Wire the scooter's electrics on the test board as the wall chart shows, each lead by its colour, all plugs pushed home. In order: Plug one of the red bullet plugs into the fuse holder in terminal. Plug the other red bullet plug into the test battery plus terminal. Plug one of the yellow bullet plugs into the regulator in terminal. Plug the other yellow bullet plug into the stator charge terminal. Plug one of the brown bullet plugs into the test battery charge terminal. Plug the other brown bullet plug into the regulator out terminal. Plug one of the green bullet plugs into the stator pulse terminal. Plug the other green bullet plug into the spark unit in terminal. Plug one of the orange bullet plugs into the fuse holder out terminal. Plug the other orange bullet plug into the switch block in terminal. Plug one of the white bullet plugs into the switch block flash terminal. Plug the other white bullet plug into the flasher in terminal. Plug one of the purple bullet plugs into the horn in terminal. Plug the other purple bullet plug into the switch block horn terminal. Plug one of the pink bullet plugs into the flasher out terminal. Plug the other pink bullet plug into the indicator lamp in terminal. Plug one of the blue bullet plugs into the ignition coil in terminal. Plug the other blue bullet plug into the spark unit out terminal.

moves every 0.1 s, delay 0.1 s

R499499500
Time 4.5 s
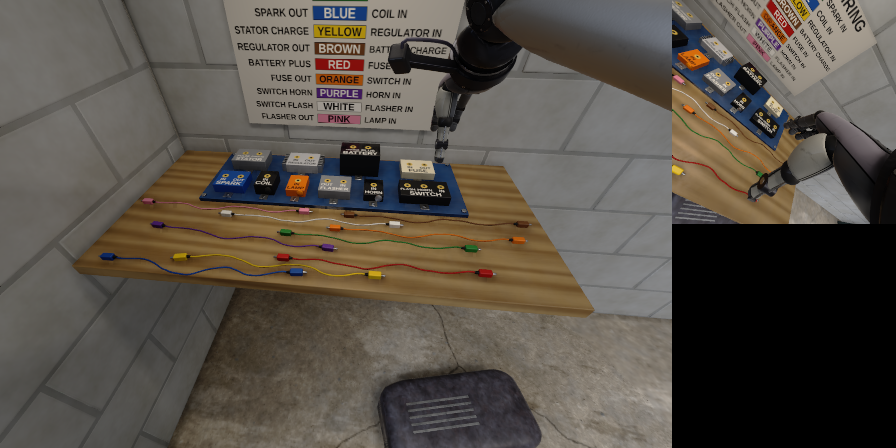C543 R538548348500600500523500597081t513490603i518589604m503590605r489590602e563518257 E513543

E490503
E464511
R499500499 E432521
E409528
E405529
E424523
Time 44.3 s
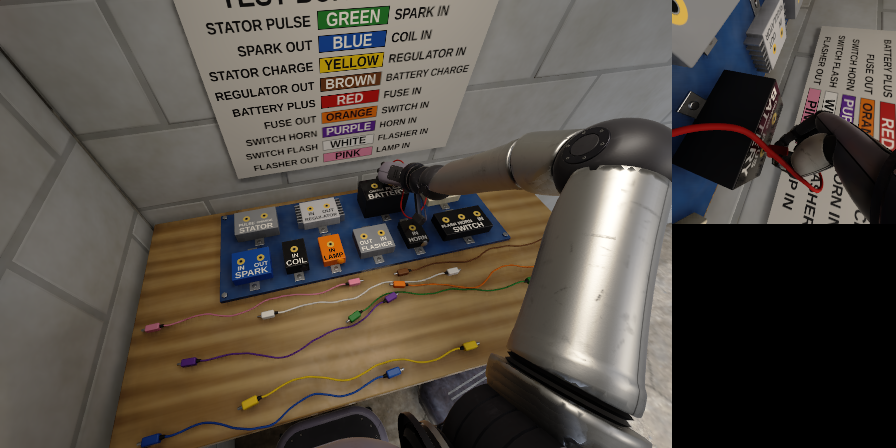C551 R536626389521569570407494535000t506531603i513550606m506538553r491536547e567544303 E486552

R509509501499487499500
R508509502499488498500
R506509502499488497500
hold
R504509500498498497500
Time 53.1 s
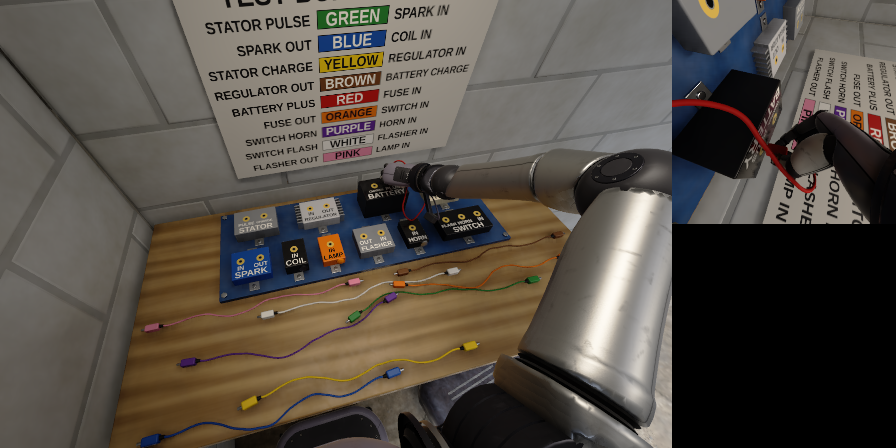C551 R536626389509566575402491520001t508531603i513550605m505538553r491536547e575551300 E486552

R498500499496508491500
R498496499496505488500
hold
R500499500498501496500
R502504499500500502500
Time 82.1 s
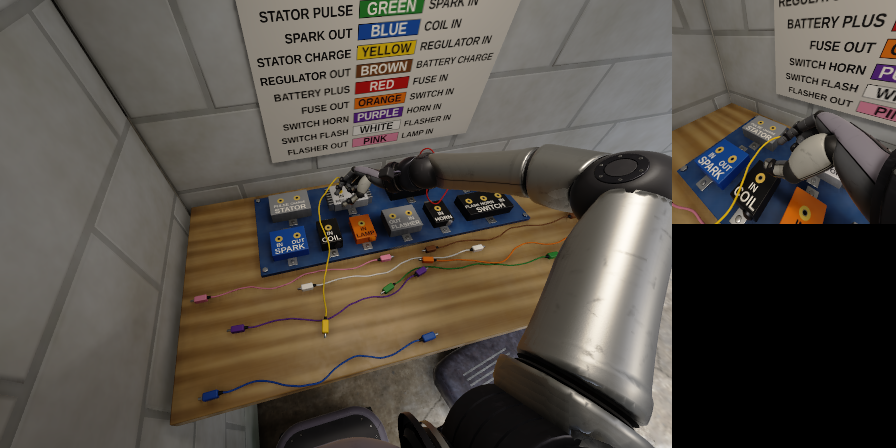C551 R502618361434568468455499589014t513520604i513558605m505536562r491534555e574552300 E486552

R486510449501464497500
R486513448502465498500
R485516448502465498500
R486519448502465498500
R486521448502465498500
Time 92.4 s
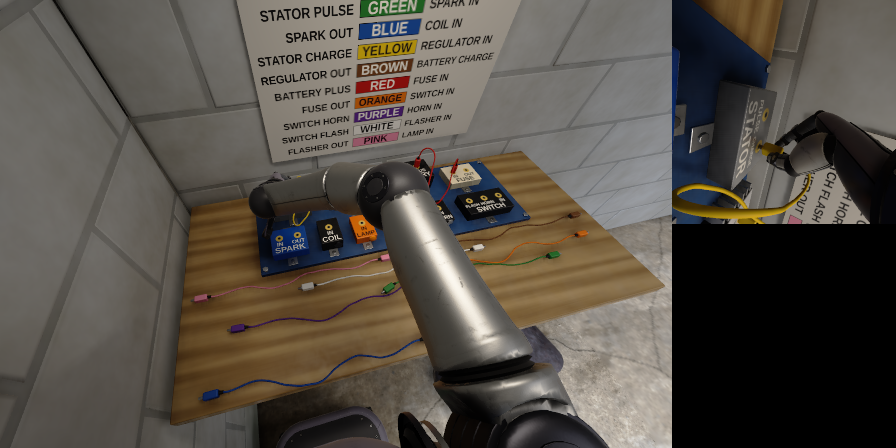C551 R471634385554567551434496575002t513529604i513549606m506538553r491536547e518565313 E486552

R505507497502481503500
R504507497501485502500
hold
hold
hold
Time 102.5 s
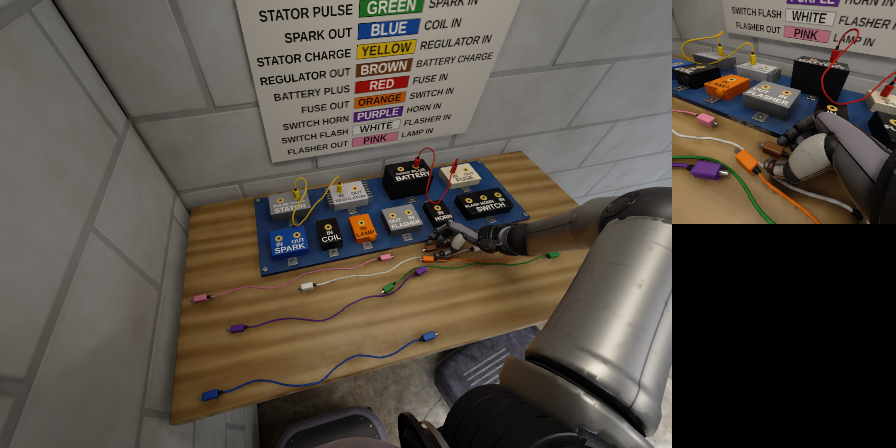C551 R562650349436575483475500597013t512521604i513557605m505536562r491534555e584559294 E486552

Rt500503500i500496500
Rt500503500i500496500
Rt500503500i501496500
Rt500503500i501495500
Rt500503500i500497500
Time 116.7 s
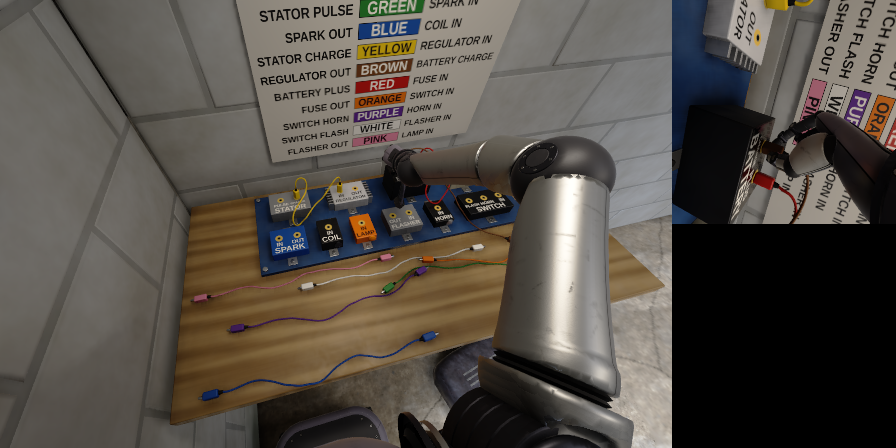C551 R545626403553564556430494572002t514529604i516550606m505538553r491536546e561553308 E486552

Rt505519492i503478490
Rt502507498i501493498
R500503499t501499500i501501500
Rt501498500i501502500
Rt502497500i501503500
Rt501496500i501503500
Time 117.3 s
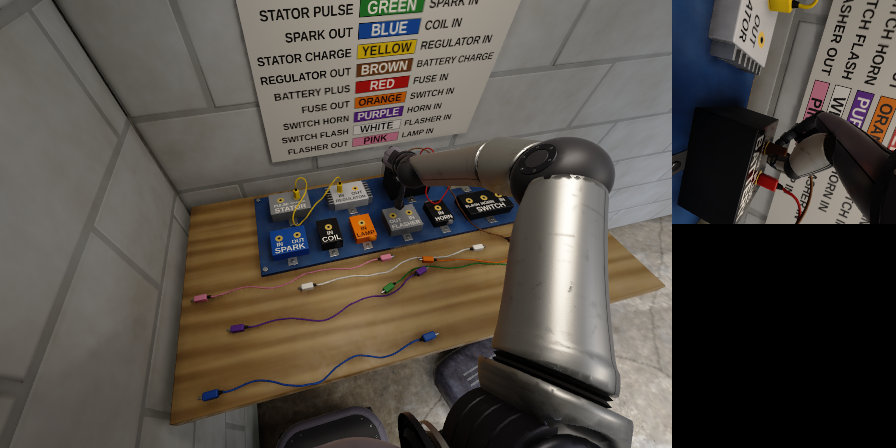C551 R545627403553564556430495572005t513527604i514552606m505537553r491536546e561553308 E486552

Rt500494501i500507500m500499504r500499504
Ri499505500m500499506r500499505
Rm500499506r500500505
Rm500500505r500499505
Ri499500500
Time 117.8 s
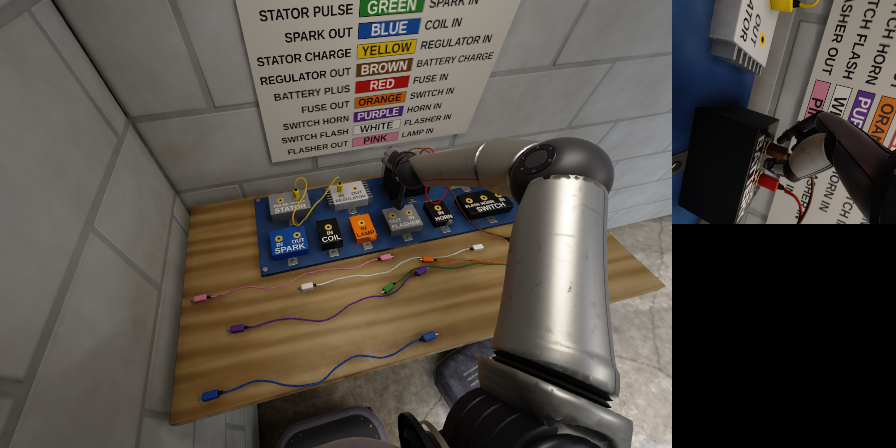C551 R545627403553564556430495572014t513521605i514558606m505536559r491535552e561553308 E486552

R499496499498500498500r500499503e498497500
R498492499497500497500m500500501e492491500
R496479496m500500501e492480496
R495465492e492469491
R497448487e496457482
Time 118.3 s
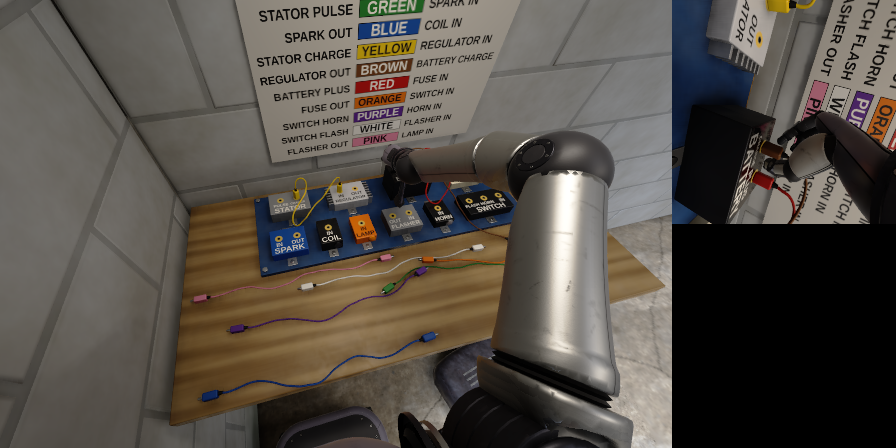C551 R544624402554564554430498572014t513521605i513559606m505536562r492534555e559551307 E486552

R501436482e496448474
R509431476499504500500e494443467
R517431472499508501500e488442462
R528438468498514501500e483446460
R537446466498519502500e477452461
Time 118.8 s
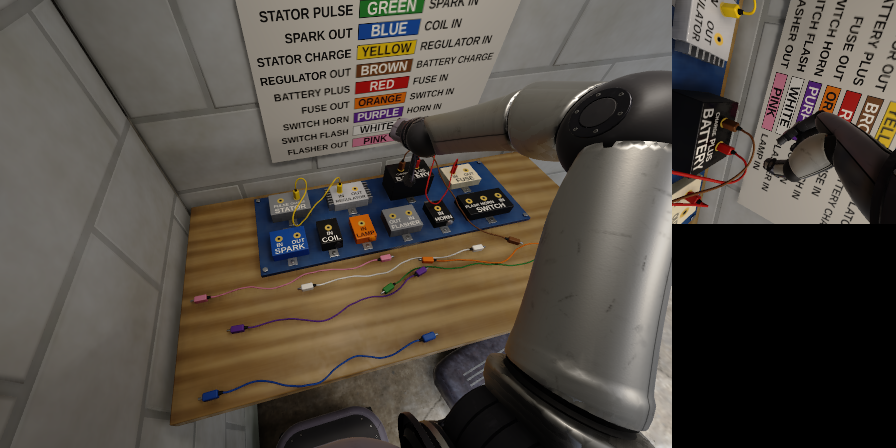C551 R547601395556565552433499574014t513521605i513559606m505536562r492534555e558532298 E486552

R546457465498523502500
R552468465498525503500
R556480465498527503500
R559490466498527503500
R560500467498528503500
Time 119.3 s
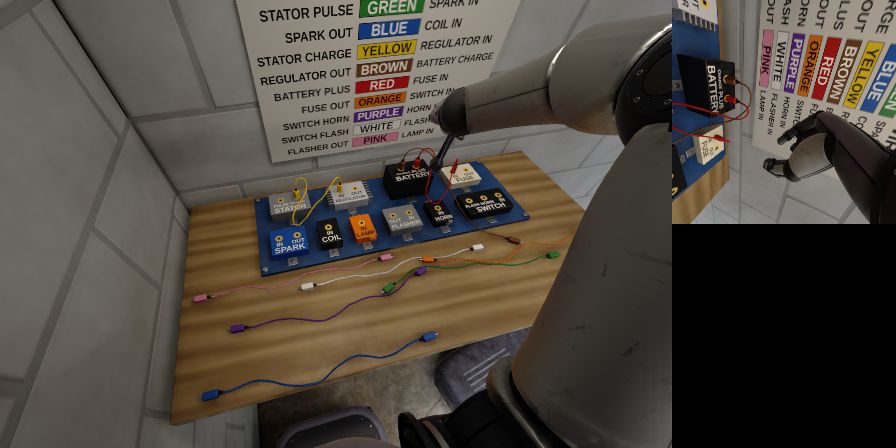C551 R566587382566568531458499591014t513521605i513559606m505536562r492534555e551517285 E486552

R560509468498528503500
R559517469499527504500
R558524471499527504500
R556532473499526504500
R554538475499526503500e519517516
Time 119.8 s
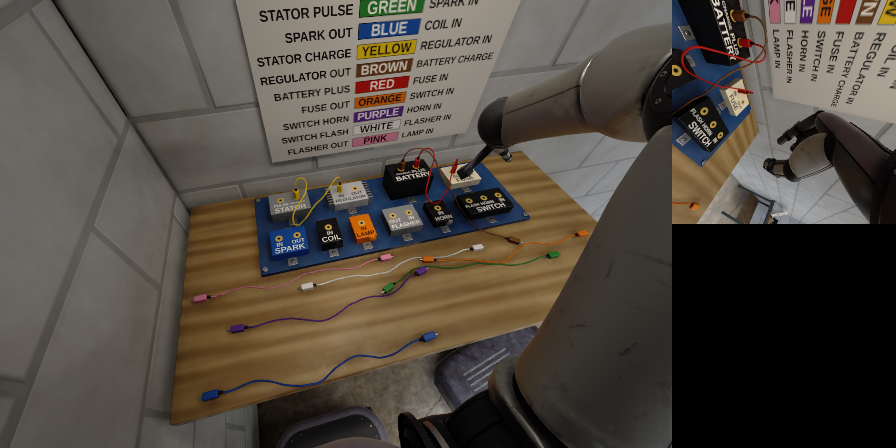C551 R589592369569572505493499600014t513521605i513559606m505536562r492534555e552516282 E486552

R551545477500525503500
R547551478500523503500
R542558481500522503500
R536562483500520502500
R529566487501517502500
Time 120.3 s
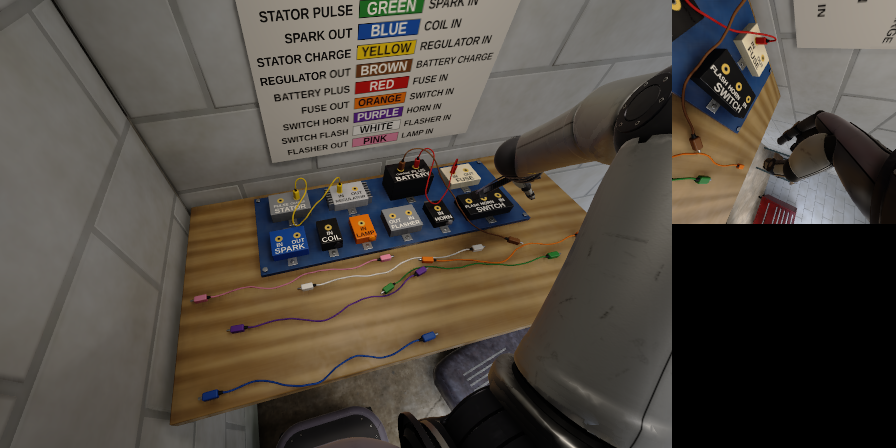C551 R608611360564575483525500597014t513521605i513559606m505536562r492534555e560525290 E486552

R521566490501514501500
R514560493
R508550495
R503533497
R501517498
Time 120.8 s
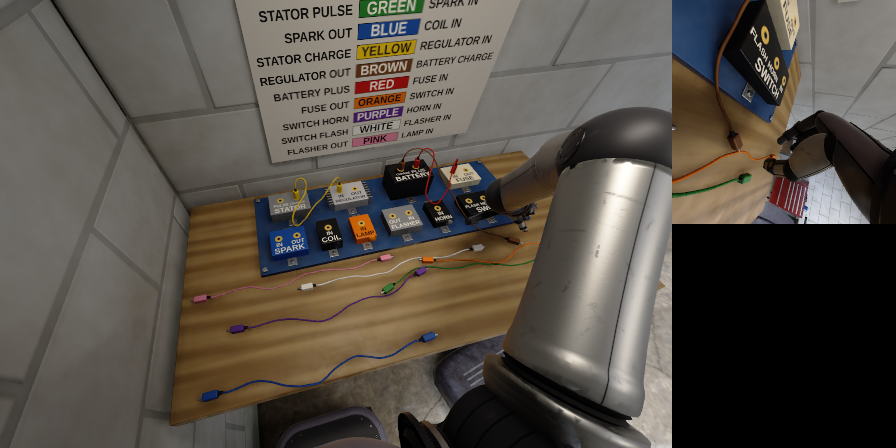C551 R615635357559576474539500592014t513521605i513559606m505536562r492534555e564541301 E486552

hold
hold
hold
hold
R499511499
R498522499500499500500
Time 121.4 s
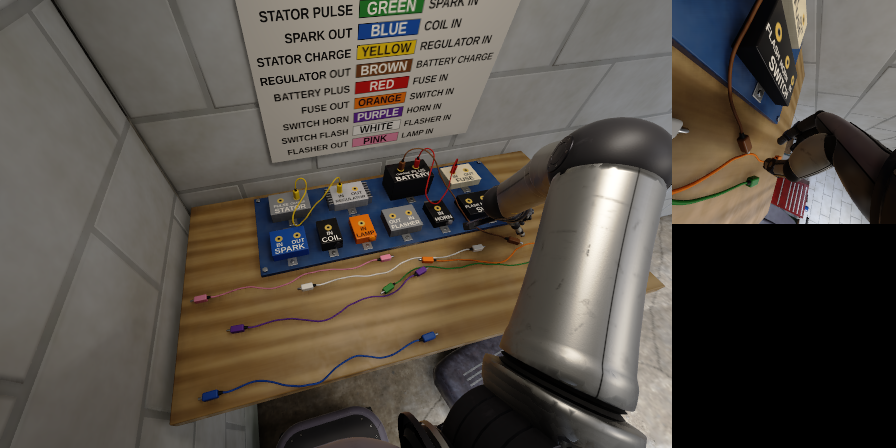C551 R615638357559576475539500592014t513521605i513559606m505536562r492534555e565544302 E486552

R498528499
R499528499
R499523499
R500519498
R499512499
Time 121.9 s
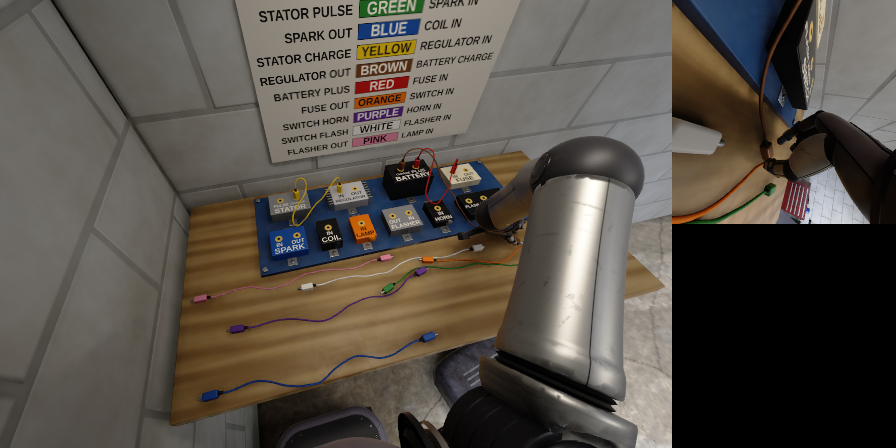C551 R615648356560576475539500592014t513521605i513559606m505536562r492534555e565551305 E486552

hold
hold
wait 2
Rt500506500i500493500
hold
Ri500492500
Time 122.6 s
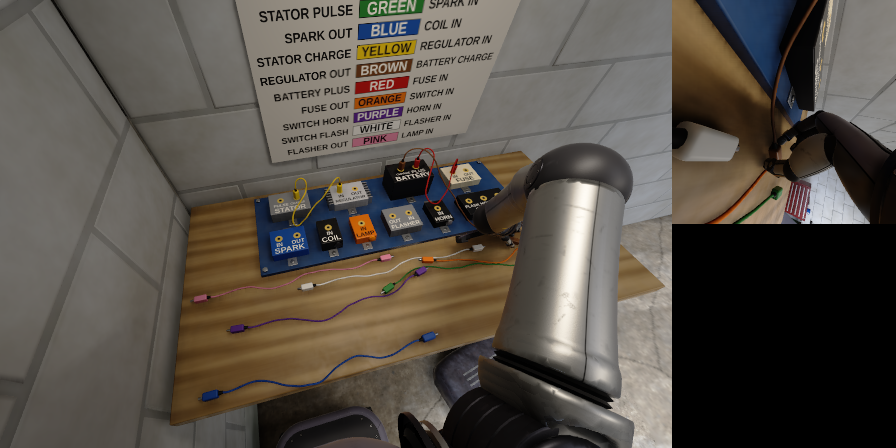C551 R615650357560576475538500592013t513522605i513557606m505536562r492534555e565554306 E486552

Rt500505500i501492500
Rt500505500i501492500
Rt500501499i501495498
Rt501506498i502491497m500500499r500500499
Rt501510496i502489495m500500497r500500497
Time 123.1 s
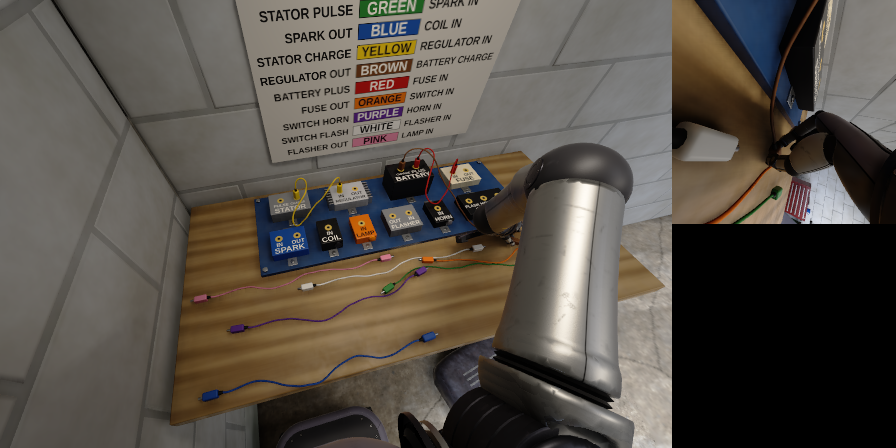C551 R615650357560576475538500592004t512526605i513550607m505536562r492534555e565554306 E486552

R499496499t501508498i501493498
R499491499t501507498m500500497r500500498
R499482499m500500497r500500498e504486493
R499473499r500500498e503479490
R500473499m500500498r500500498
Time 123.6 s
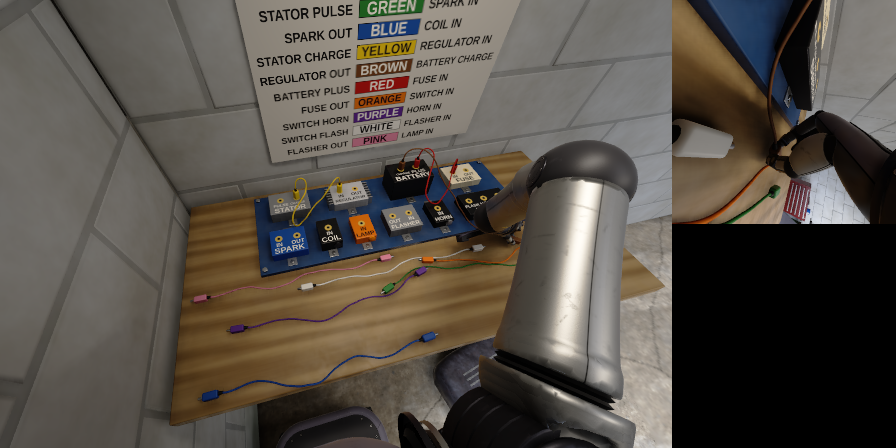C551 R615648356560576475538500592004t513527604i513549606m505537558r492534552e565552305 E486552

R500480499
hold
Rr500501499
hold
hold
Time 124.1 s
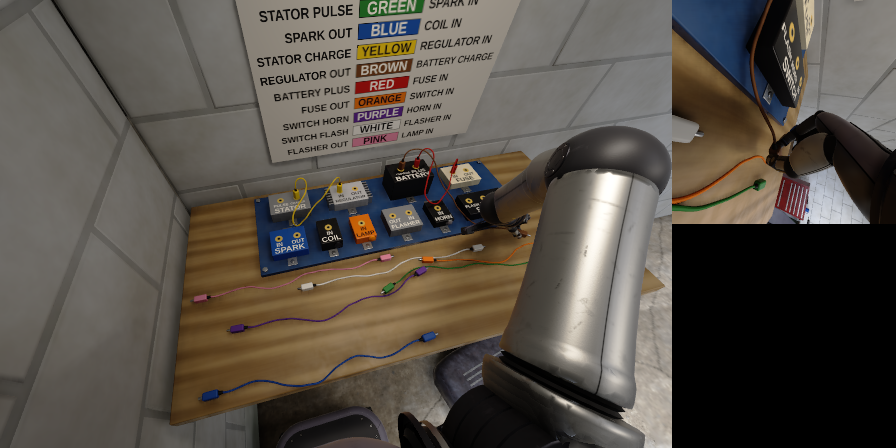C551 R615642356560576475538500592004t513527604i513549606m505537556r492534550e566547303 E486552

hold
hold
hold
R498498499
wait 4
R492493503504503509500
R483487507507507517500
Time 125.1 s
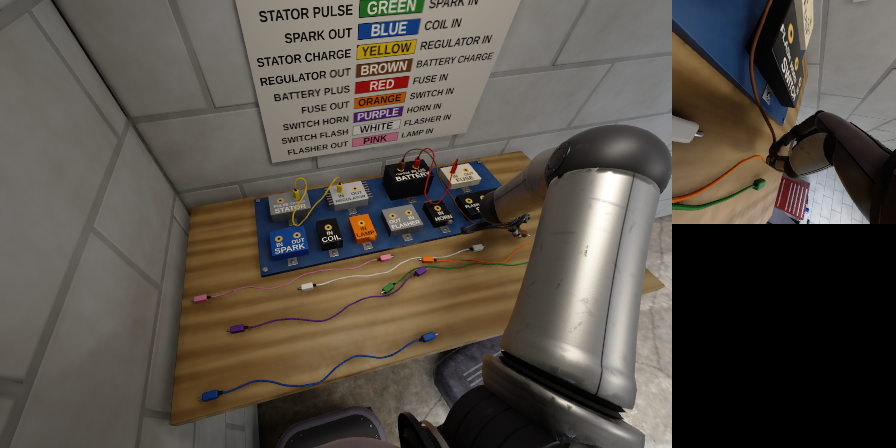C551 R615641356560576475538500592004t513527604i513549606m505537556r492535549e566546303 E486552

R470482512511510523500
R458480516512512526500
R449480519513513526500
R443481521514513525500
R440482522515512524500
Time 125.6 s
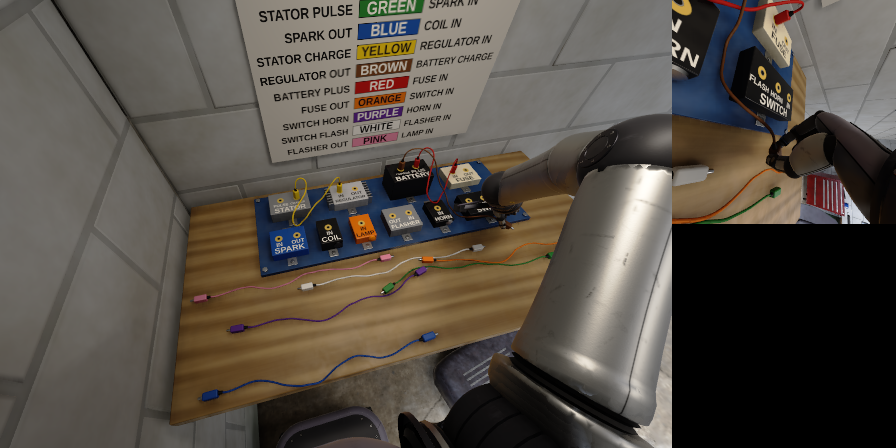C551 R603636361534592480549500587004t513527604i513549606m505537556r492535549e569541298 E486552

R438483522515512523500
R436483523516512523500
R435484523516512522500
R434485523517512521500
R433486523517511520500
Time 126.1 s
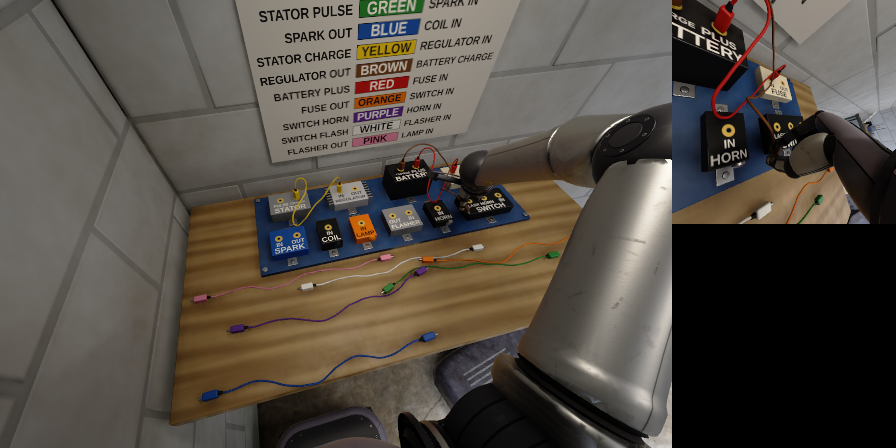C551 R578630371502600497563501578004t513527604i513549606m505537556r492535549e567537296 E486552

R433487523517511520500
R433489523518511520500m500501499
R433490523519512519500
R433492523519512518500
R432493522520512518500
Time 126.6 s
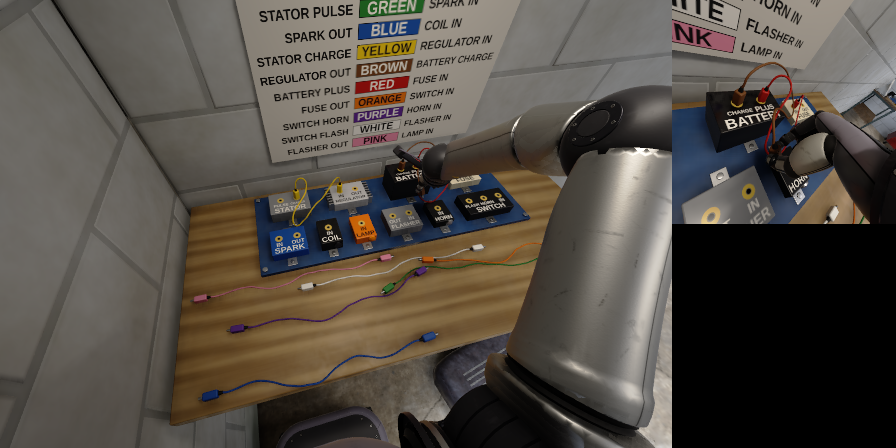C551 R555626380479596519573502569004t513527604i513549606m505537556r492535549e560535299 E486552

R433495522521512518500
R434498521522513517500t501507498i501492497
R438502521523513517500i501493497
R446508518521511514500i501493498
R456513514517509511500t501508498i501492498
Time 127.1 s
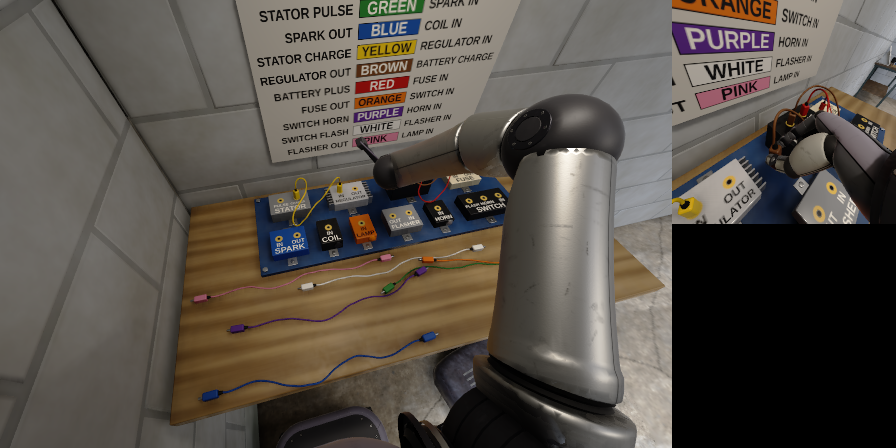C551 R527624391464578551583503555004t513527604i513549606m505538555r492535549e550541306 E486552

R471511508511506507500t501506498i501493498r500501499
R484507503506503504500
hold
hold
Rr500499501
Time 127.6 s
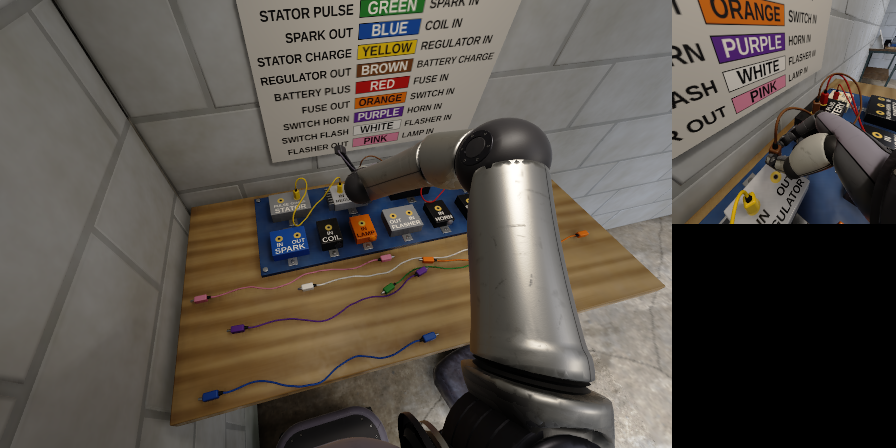C551 R515627395461565565587503549004t514526604i513549606m505538555r492536549e544549310 E486552

Rt500507499
R499500499
R497506498500500496500
R495512496500500493500
R495516496
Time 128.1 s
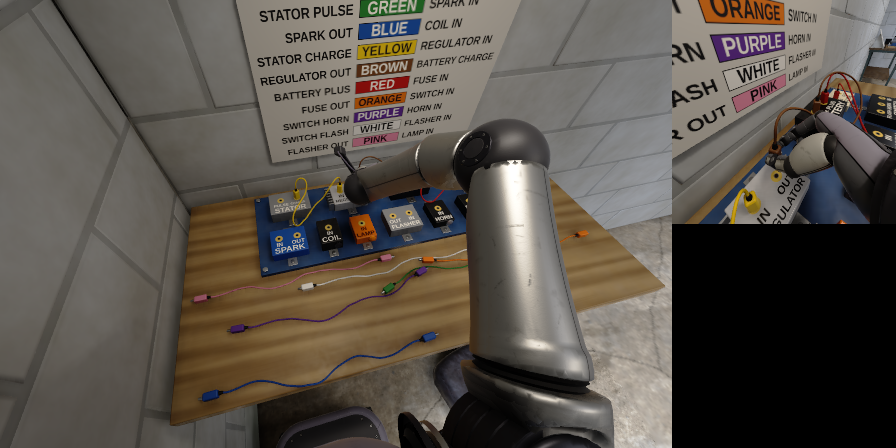C551 R515628395462565565587503549004t513526605i513549606m505538555r492535549e544550311 E486552

R496516497
R498514498500500498500
R499510499
R499508499
R499505499
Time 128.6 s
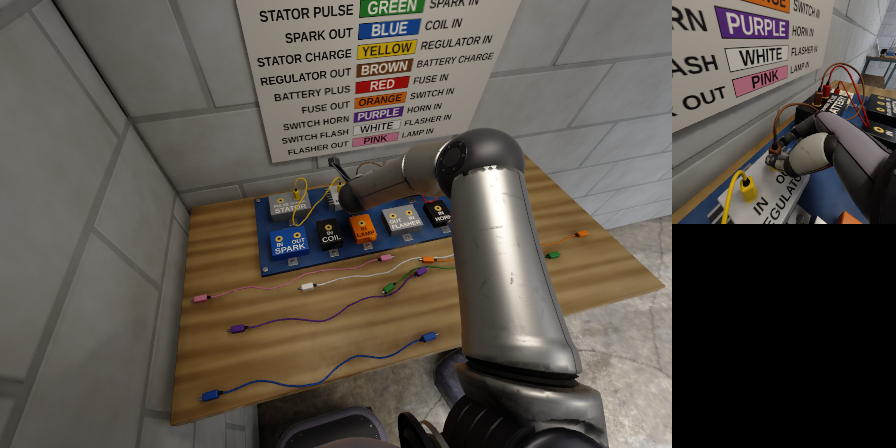C551 R514634394465568565587498549004t513526605i513549606m505538555r492535549e540554312 E486552

R499503499
hold
Rt500508498i501493498
Rt500509497i501492497r500501499
R499501499t500510497i501490497m500500499
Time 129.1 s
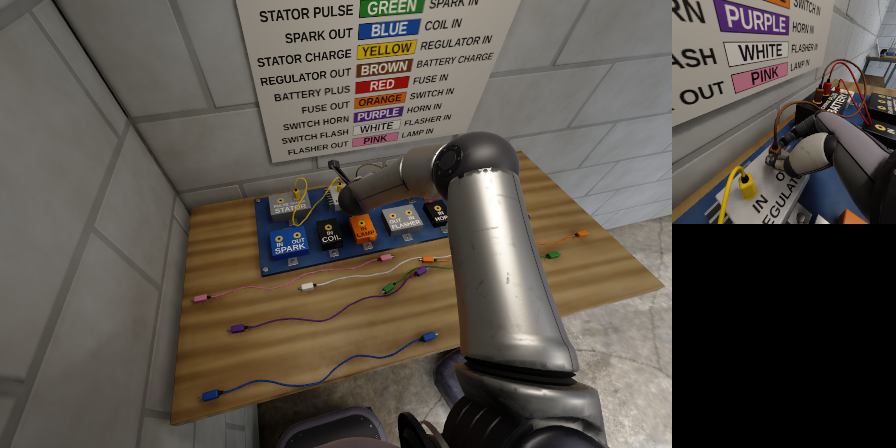C551 R514635395465568565587498549004t513526605i513549606m505538555r492535549e540555313 E486552

Rt500511496i502489496m500500498r500501498
R499501499500499500500t501515495i503485494
R500502499500495499500t501522491i504478490
R500503499501491498500t502524490i504477489
R500503499502497497500i504477489
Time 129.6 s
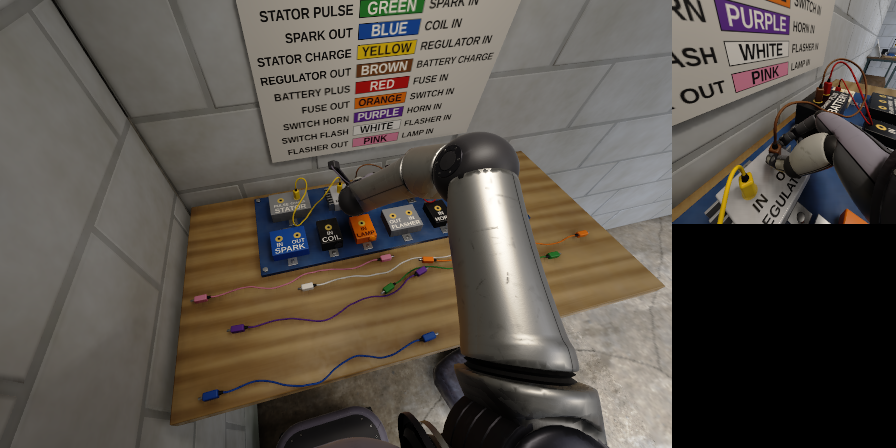C551 R514635395465568565587498549003t513527604i514548606m506538554r492536547e540555313 E486552

R498504499502506496500
R496505499502515496500m500500499
R495506498501519496500
R496506498501515497500
hold
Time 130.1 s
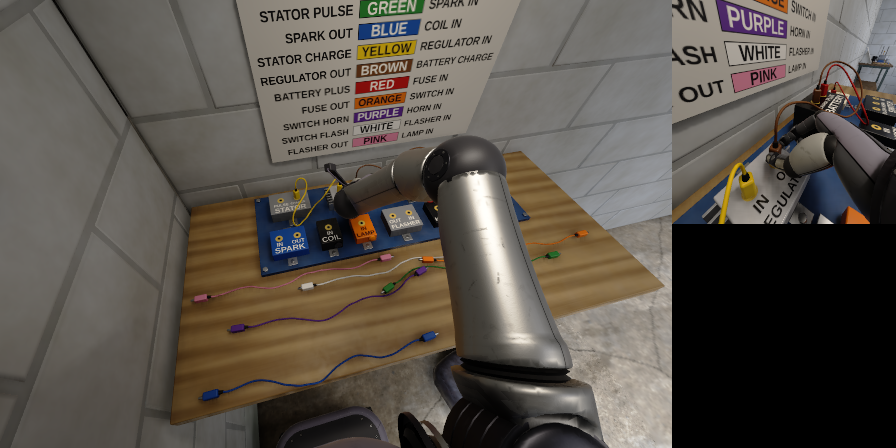C551 R514636395472567569590492543003t514528604i513548606m506538553r492536547e536557314 E486552

hold
hold
hold
R500505500499493499500t500525489i505475487
R500506501500485498500t501526488i506473486
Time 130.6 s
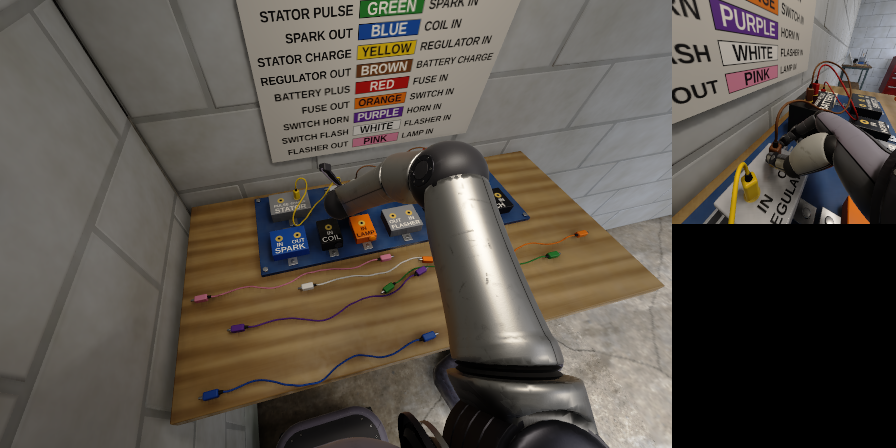C551 R514636395479567572593491536002t515528604i513548606m506538553r492536547e533558314 E486552

R501507501500478498500
R501508501500477498500
R500508500500489499500
R498508498499504499500
R497508498498516500500
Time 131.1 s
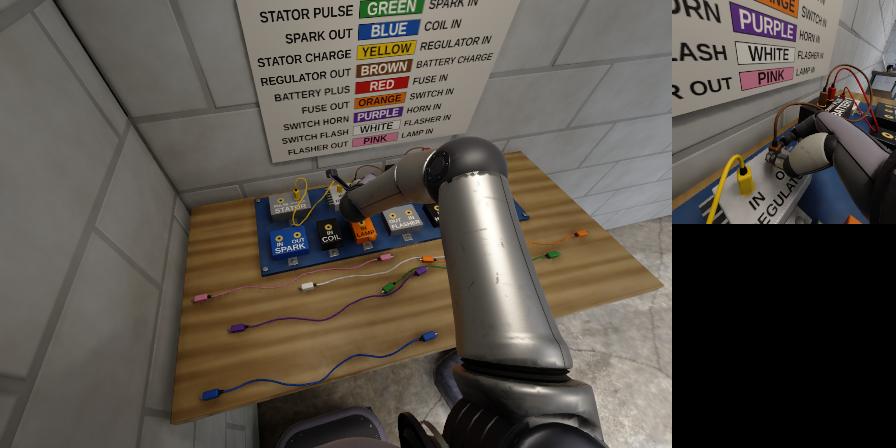C551 R514637396466566566583488555002t516528604i513548606m506538553r492536547e538557314 E486552

R497507498498520500500
R498507499498509501500t498526488
R500506500497497503500
R501500500496491505500
R502494500495493507500i506472485
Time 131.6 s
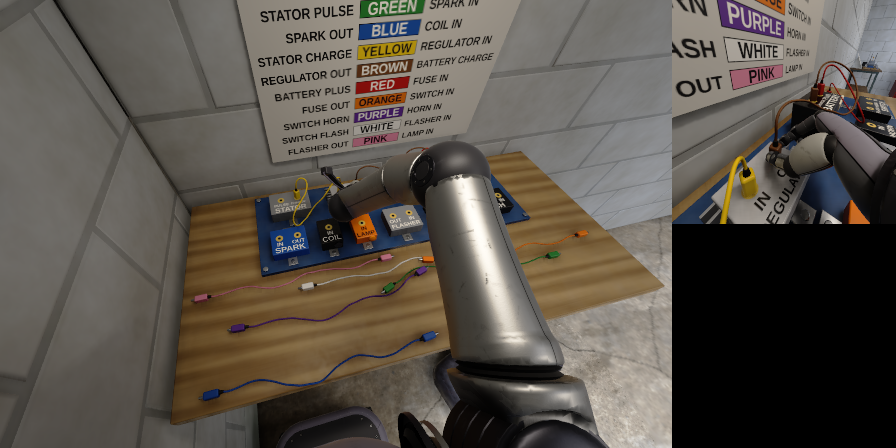C551 R514638395475567570590490543002t515529604i513549606m506538553r492536547e535558314 E486552

R501493499496496506500
hold
R499499498500499500500t500524490i505474487
R499503498502500497500t502526488i506472485
R499504498
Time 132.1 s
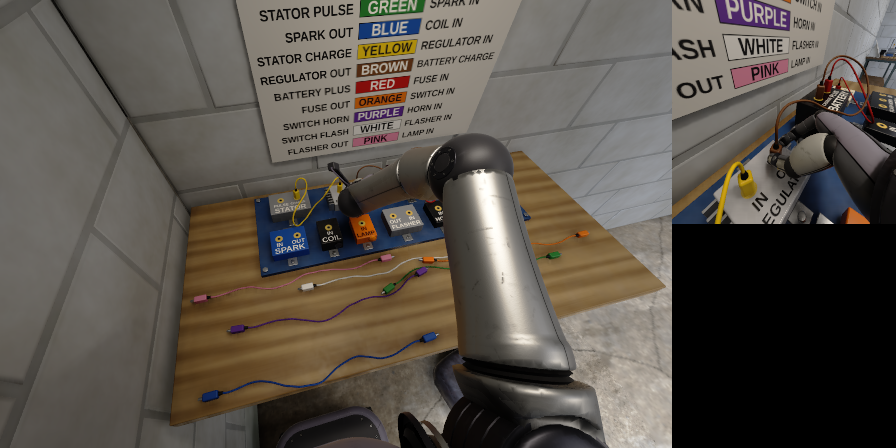C551 R514637394466568565587497549002t512528604i513548606m506538553r492536547e539555313 E486552

Rt502523490i505475487r500500499
Rt502525489i506473486
Rt502526488i506472485
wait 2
Rt501514495i503485494
Rt500499500i500499500
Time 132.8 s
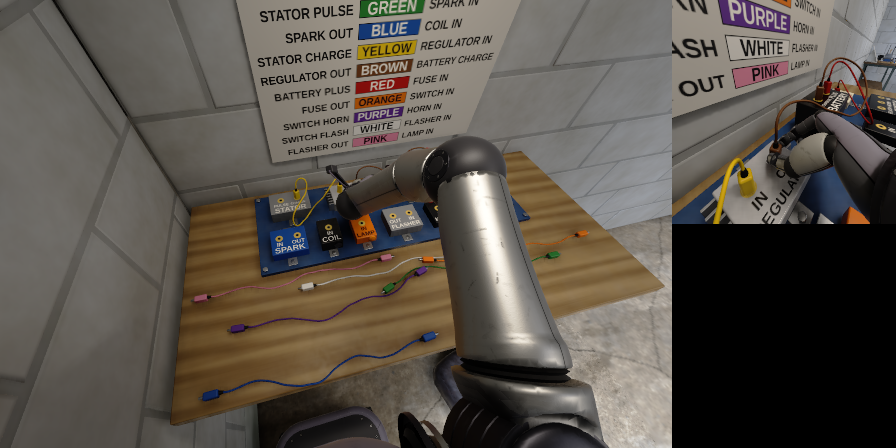C551 R514637395468567566587494548002t513528604i513548606m506538553r492536546e538557313 E486552

Rt500498500i500501500
Rt499498500i499502500
Rt499497500i499503500
R499500499t499493500i499509499m500500502r500499502
Ri499508499m500497504r500498505
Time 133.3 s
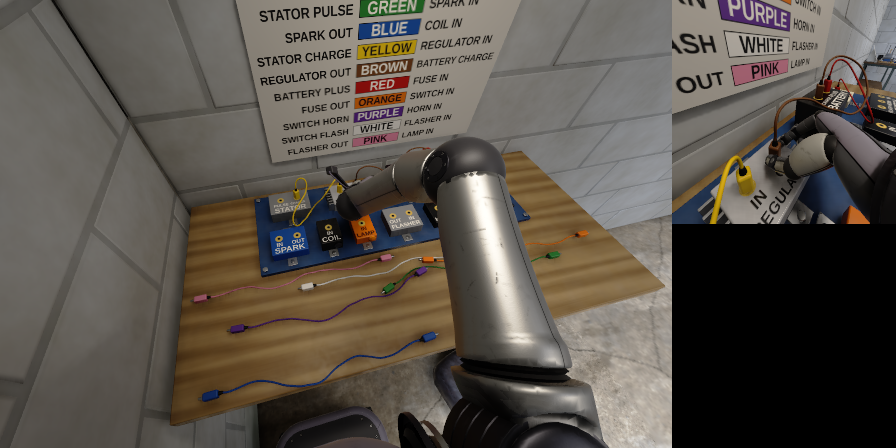C551 R514638395468568566587494548007t513525604i513551606m506538553r492536546e537557313 E486552

R499499499t500497500i500505499m500499506r500498505
Ri500501500m500500505r500499505
Rt500501500m500501505r500500504
R499497499500500501500r500500503
R500495499499500503500r500500502
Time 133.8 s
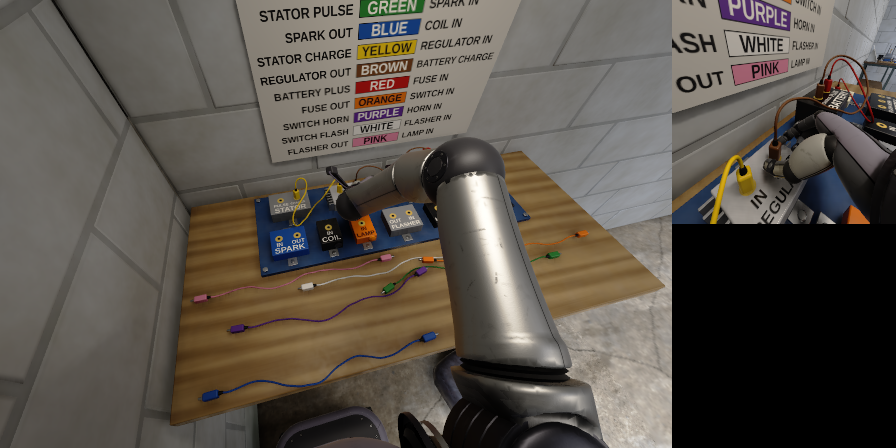C551 R514638395468568566587494548015t513520604i513559605m506536560r492534553e537557313 E486552

R505489494m500500501
R514482486499500503500
R528476478498498500500
R542473471496496497500
R553476468493492493500
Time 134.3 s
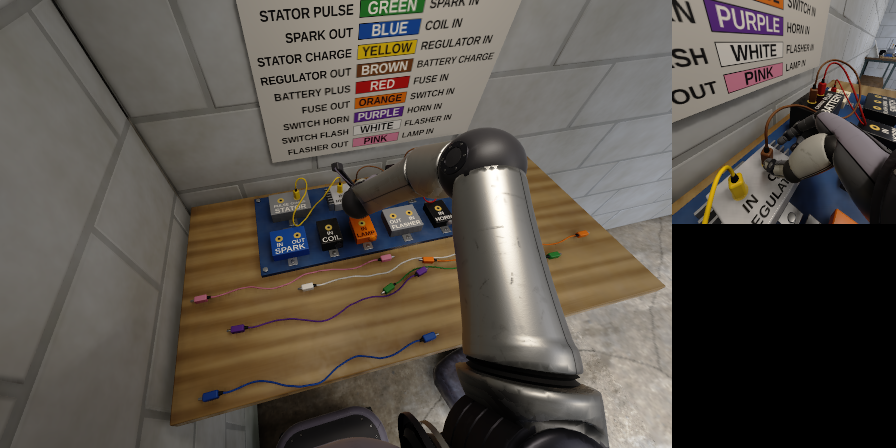C551 R517634392466568565587497549014t513520604i513558605m506536562r492534555e542552311 E486552

R559480467490489489500
R561485469488486486500
R562488470487484483500
R562491472487483482500
R562493473487483481500
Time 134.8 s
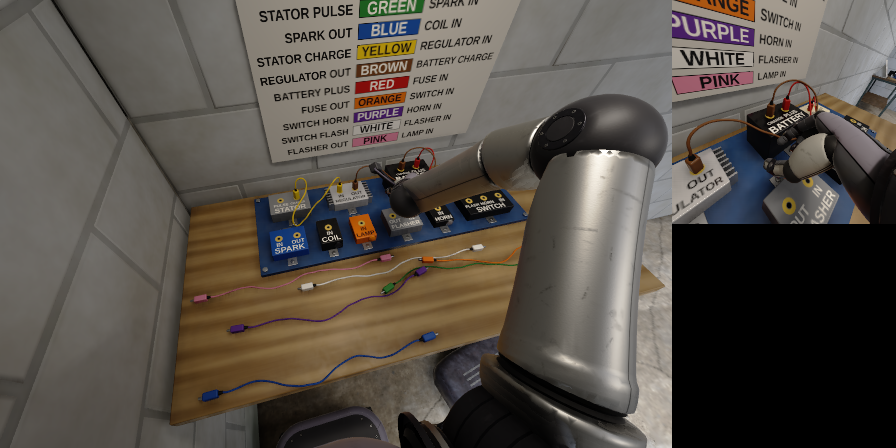C551 R540627380468580551579492561014t513521604i513558605m506536562r492534555e559538301 E486552

R562494474488484481500
R562495475488484480500
R562497475488484480500
R562498476489484479500
R562499476489484479500
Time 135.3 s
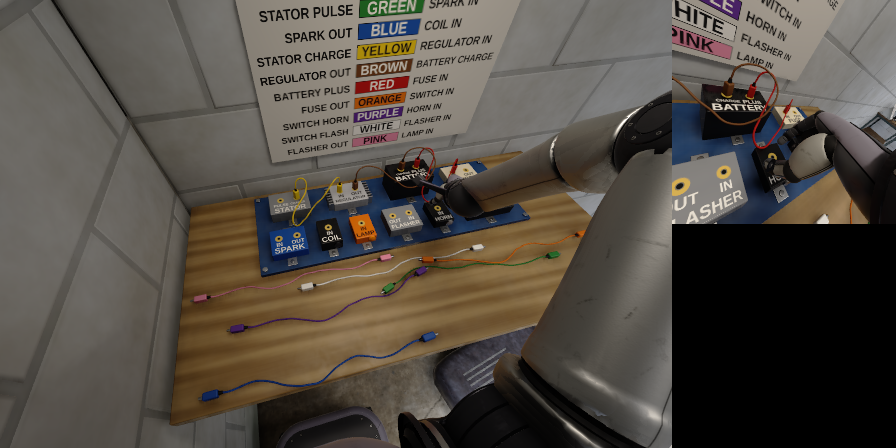C551 R564625370481593531560486579014t513521604i513558605m506536562r492534555e566530292 E486552

R561500477490484479500
R561502477490484479500
R560503477490484478500
R559504478490484478500
R558505478491483478500
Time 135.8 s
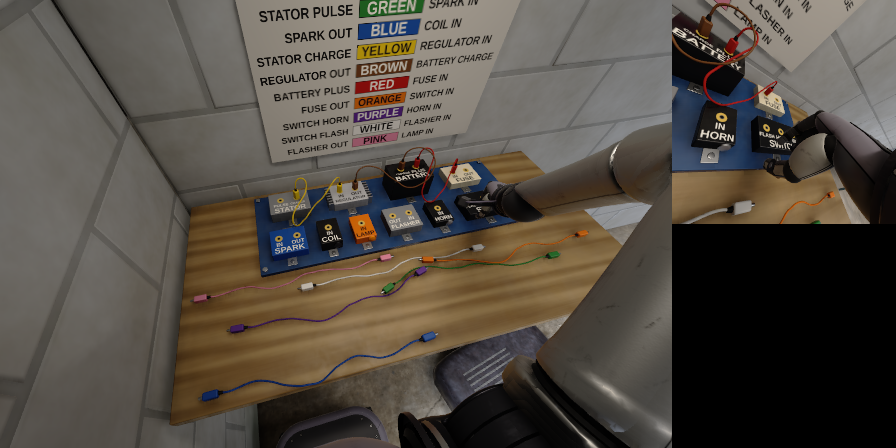C551 R589626361503599516536484592014t513521604i513558605m506536562r492534555e572529286 E486552

R557506478491483477500
R556508478491483477500
R555509479492483476500
R553510480493482475500
R550512481493481475500
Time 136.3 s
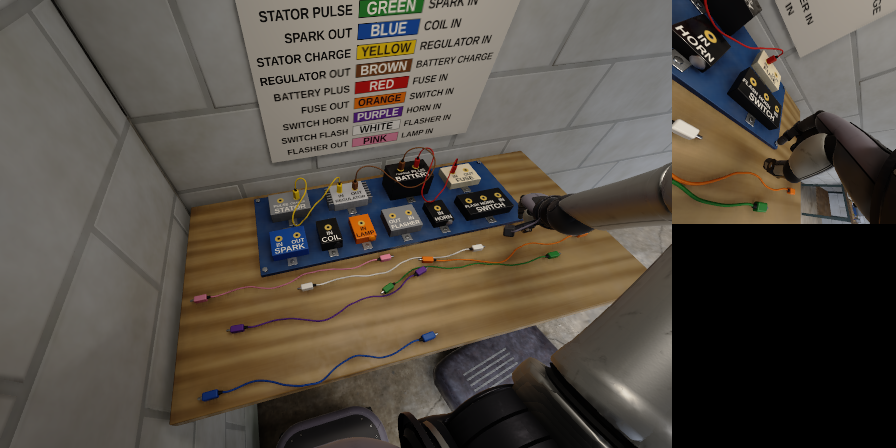C551 R612629352530595508510488599014t513521604i513558605m506536562r492534555e580532281 E486552

R548514482494481475500
R542517483495482476500
R535521486497484479500
R524520489498487484500
R514513494499492490500
